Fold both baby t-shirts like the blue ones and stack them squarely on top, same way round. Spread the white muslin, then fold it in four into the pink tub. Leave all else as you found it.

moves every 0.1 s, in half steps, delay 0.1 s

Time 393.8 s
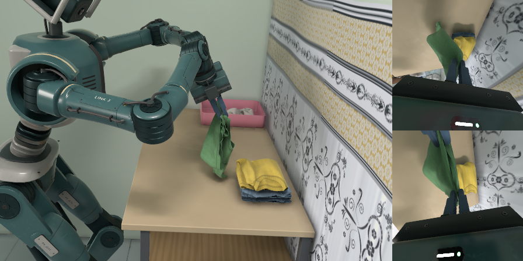C521 R524605542545588515589454503007e478582467 L523605569544585470589455502006e466562653

hold
hold
hold
hold
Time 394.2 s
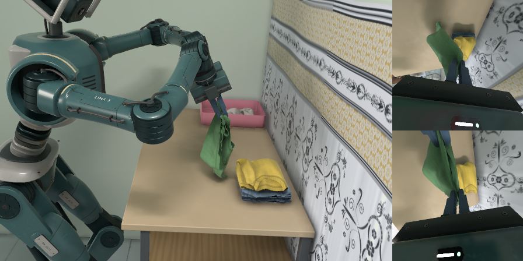C521 R524605542545588515589454503007e478582468 L523605569544585470589455502006e466562653

hold
hold
hold
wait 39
R501478497 L499478498501498497500
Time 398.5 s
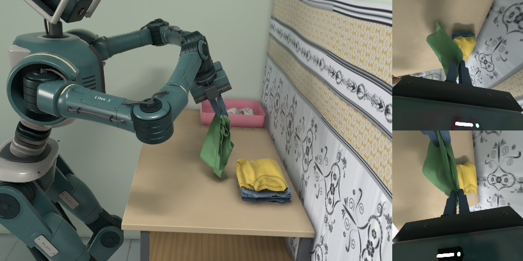C521 R524605542545588515589454503007e478582468 L523605569544585470589455502006e466562653

R501458495501500497500 L500458496500498496500
R499448491501500495500 L501446490501500495500
R502452487499500494500 L503450489501500495500
R504454484500500496500 L503454486500500496500
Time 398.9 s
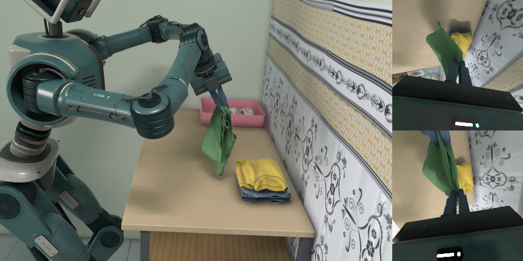C521 R524597541547587516588452502007e478579467 L523597568546584471588452502006e466560652

R504454484500500496500 L502456485500500496500
R506458480500500493500 L506458480500500493500
R509460476500500493500 L508460474500498493500
R512462469500498493500 L510462470500498493500e505472469
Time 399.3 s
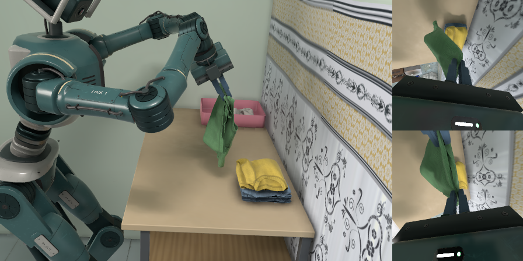C521 R525588537551585516586448503007e477575466 L524588564550582471586449502006e467555649

R513464464499498491500 L512464467501498490500
R517466459499498491500 L515466460501498490500
R519468458500500493500 L514470458500498493500
R513480471501500495500 L509480473500500496500
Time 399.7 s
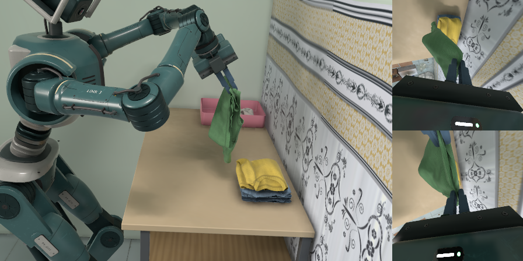C521 R529580530555582516583444504007e475572461 L527581557555579472583444503006e468550642

L504492491
hold
hold
hold
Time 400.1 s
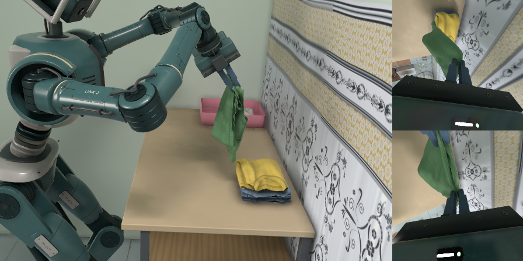C521 R530579527556581517582442504007e473572459 L528579554556578472582443503006e469549638

hold
hold
hold
hold
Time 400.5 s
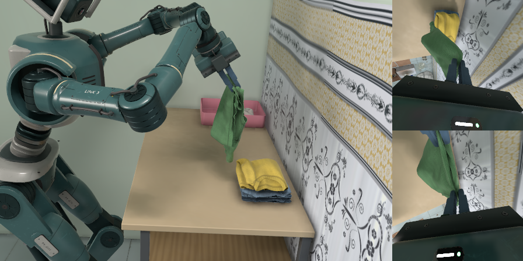C521 R530579527556581517582442503007e473572459 L528579554556578471582443503006e469549638

hold
hold
hold
R500500500
